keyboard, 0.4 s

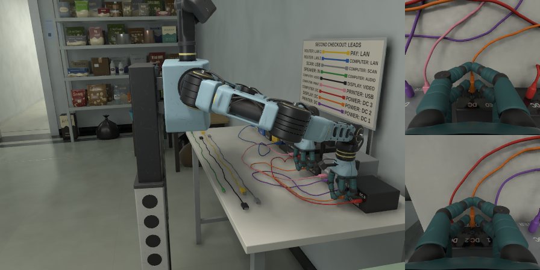R 451 518 973, -5 100 -1, -18 0 98, 0, tips 19 -4 130, 19 5 132, -19 10 131, -19 -11 130. L 401 516 1226, -5 100 -1, -19 0 98, 0, tips 18 3 131, 19 -6 132, -19 -11 130, -19 10 130. Base. Camera 560, -1 29 96, 100 3 0

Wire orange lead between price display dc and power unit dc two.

R> d7 r1 w1 L> d7 r1 w1
